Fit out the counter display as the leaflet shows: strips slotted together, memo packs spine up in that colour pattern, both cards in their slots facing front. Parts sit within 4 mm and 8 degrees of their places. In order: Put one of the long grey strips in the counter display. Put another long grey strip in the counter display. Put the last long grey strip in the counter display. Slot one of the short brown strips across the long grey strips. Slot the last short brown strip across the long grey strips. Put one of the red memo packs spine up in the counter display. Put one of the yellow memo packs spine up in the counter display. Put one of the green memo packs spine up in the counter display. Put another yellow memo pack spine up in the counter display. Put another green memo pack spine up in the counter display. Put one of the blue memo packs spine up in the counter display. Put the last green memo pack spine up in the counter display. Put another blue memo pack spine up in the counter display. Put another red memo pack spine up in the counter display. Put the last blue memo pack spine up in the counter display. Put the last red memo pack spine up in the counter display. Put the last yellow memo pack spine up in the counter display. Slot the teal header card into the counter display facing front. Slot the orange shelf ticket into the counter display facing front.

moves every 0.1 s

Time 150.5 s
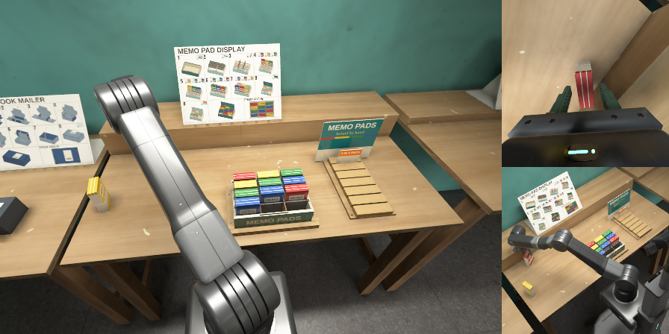C545 R395652440500600500432500573054e436564362 E494544

R501499499500499500471
hold
hold
hold
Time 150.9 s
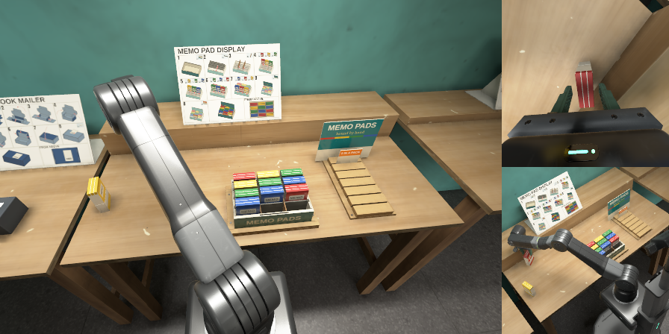C545 R395652440500600500431500573040e436565362 E494544

hold
hold
R501496499
R501485499500500500493
R501471499500500500504
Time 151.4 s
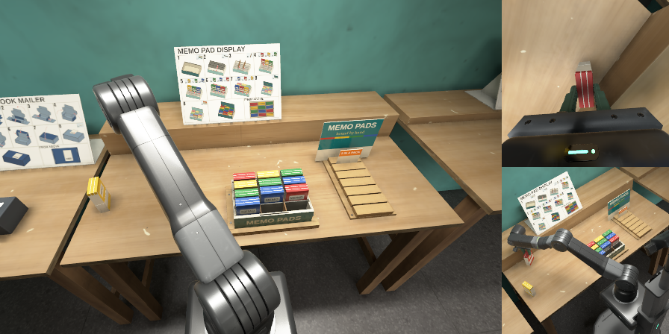C545 R395650440500600500431501573030e436564361 E494544

R501457499
R501447499
R503445498
R507449496501501501500
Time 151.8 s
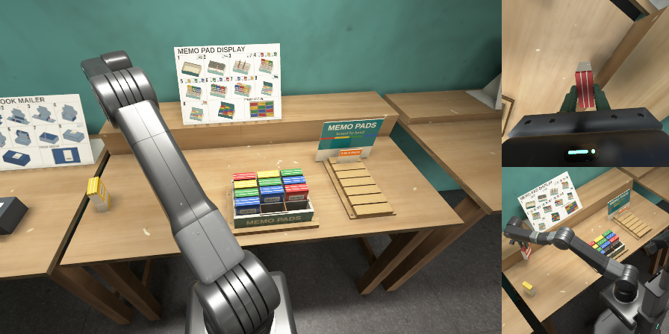C545 R395630440500600500431500573030e438558359 E494544

R520462488501503501500
R533475479500505500500
R542487473500506500500
R545495470500507500500
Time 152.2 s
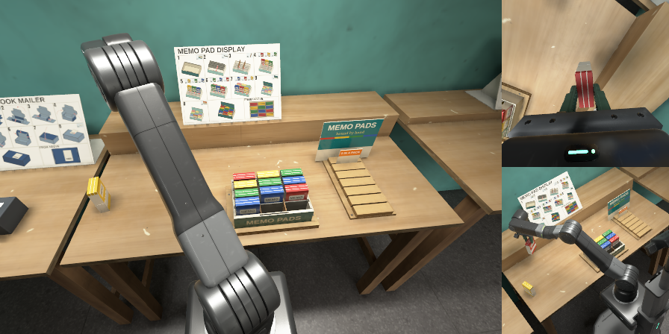C545 R407619433500600501436499577030e448542350 E494544

R546498470500507500500
R546499470500507500500
R546499470500507500500
R547498470500507500500
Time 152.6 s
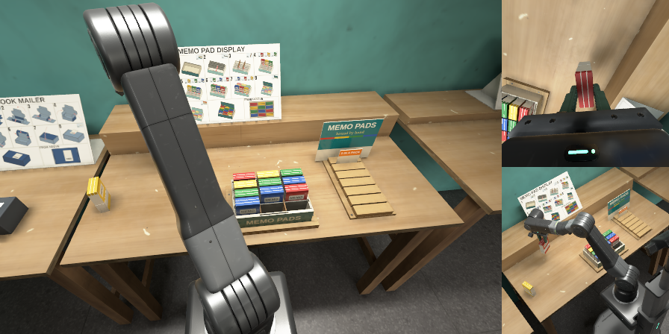C545 R427619420499600501445499583030e461528339 E494544

R547498470500507500500
R546498470500507500500
R546498470500506500500
R546498470501506500500
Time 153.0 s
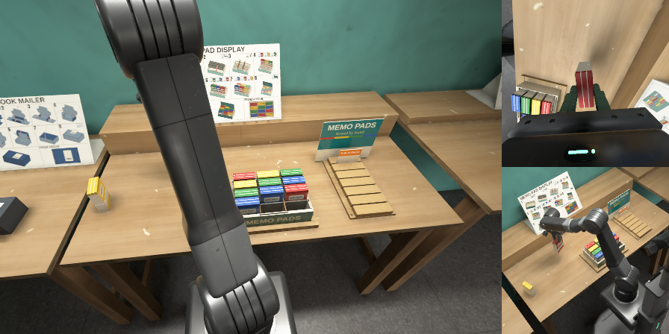C545 R447618408499600502453498588030e472519328 E494544

R546498470501507500500
R545499470500507500500
R544499471500507500500
R544499472500506500500
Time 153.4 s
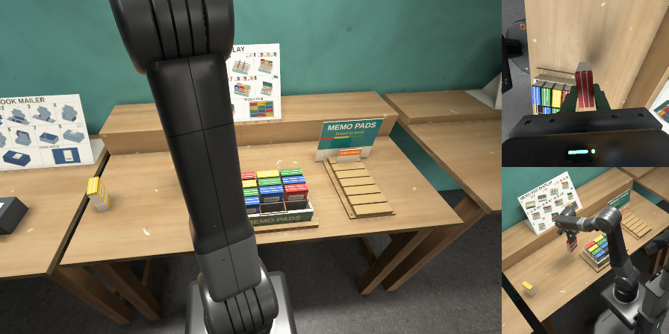C545 R466619396498600503463497593030e482513316 E494544

R544499472500506499500
R544499471500506499500
R544499471501507500500
R545499471501507500500
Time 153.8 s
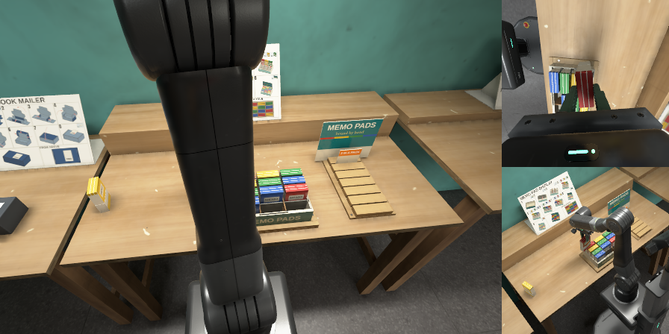C545 R485619384499600504472496596030e490510304 E494544

R545500470500507500500
R545500470500507499500
R546500471500507499500
R544499472500506499500
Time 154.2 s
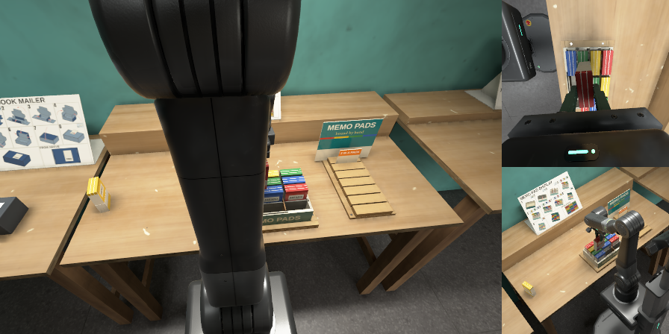C545 R505619372499600505482495598030e493509293 E494544

R537500477500505500500
R528500483500504499500
R515499491
hold
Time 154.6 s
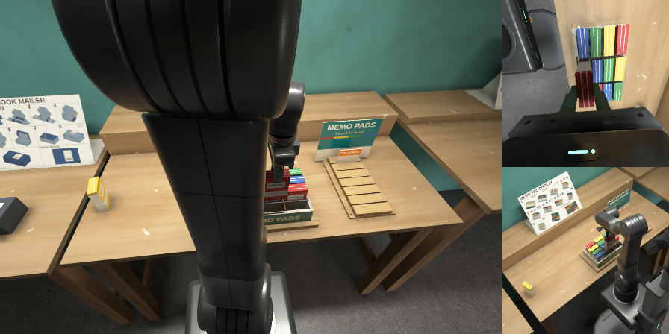C545 R516619364499600505488495599030e494509288 E494544

R500499500500500500500
hold
hold
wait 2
R499500500
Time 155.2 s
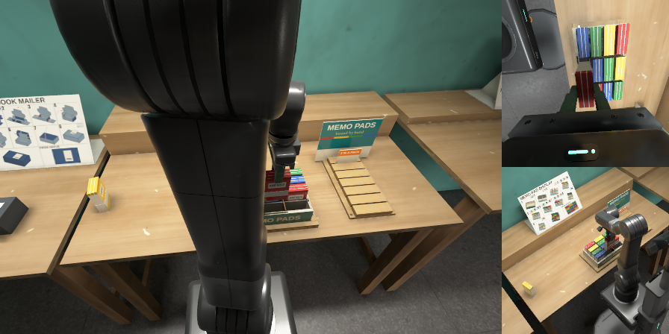C545 R517619364499600505488495599030e494509288 E494544

R499500501
R499500501
hold
hold
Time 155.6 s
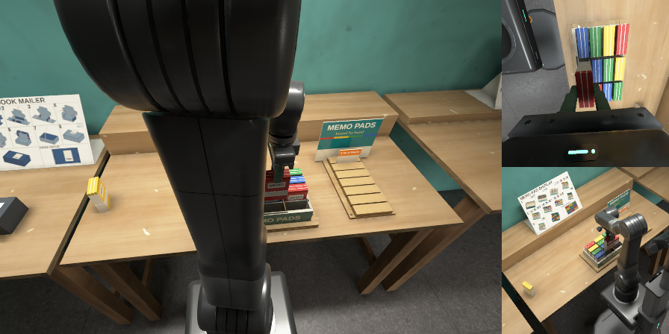C545 R517619365499600505488495599030e494509289 E494544

R500512499
R500524499
R500527500
R500523500
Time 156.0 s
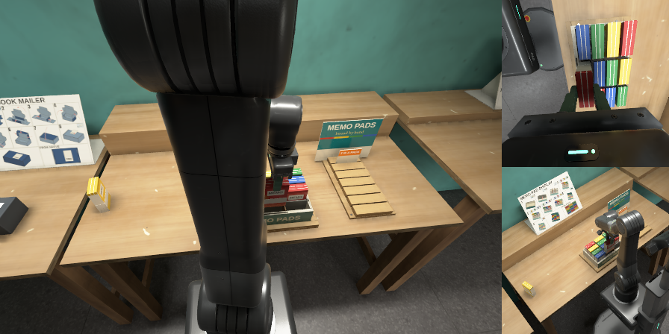C545 R517629365499600505488495599030e494509295 E494544

R499519499
R499516499
R500516500
R500519500
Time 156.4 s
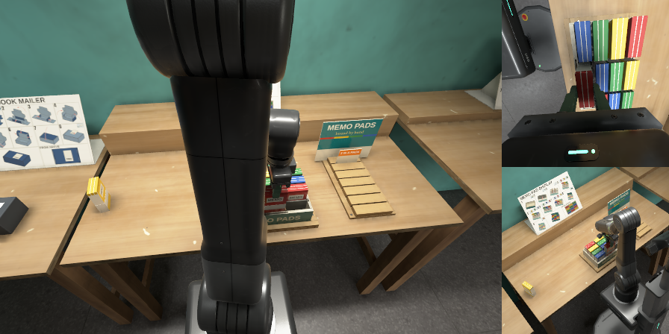C545 R517637365499600505488495599030e495510302 E494544

R500521500499500500500
R500522500
R500521500
R499519500
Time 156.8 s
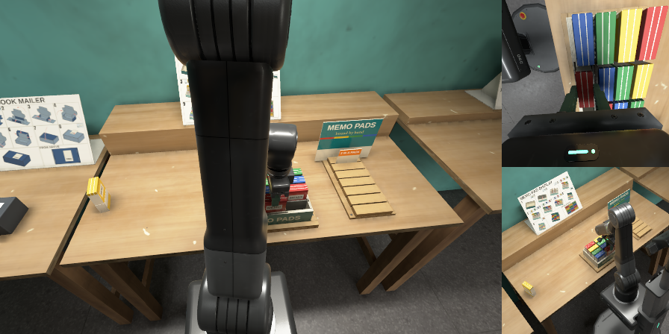C545 R517646365499600504488496599030e496512312 E494544

R499511500
hold
hold
R500499499
hold
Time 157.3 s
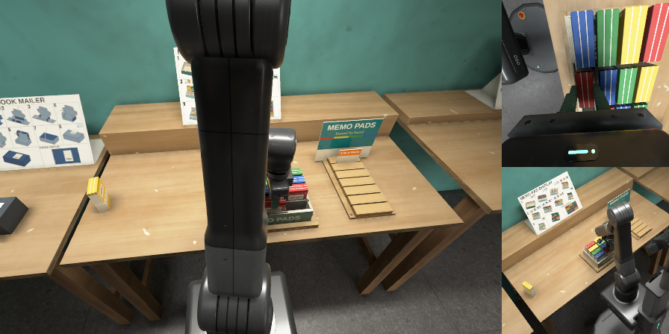C545 R517648365499600504488496599030e496513316 E494544

R500499499
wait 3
R500500499500500500510
hold
R500492499
R500480499
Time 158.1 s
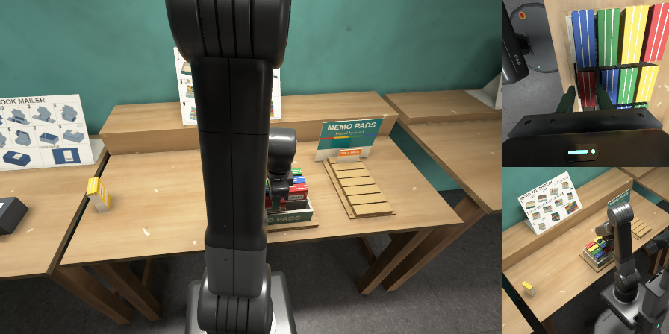C545 R517647364499600504488496599040e496512314 E494544

R494472500500501499500
R483472502500504500492
R470480503500508500514
R459492505500511500500
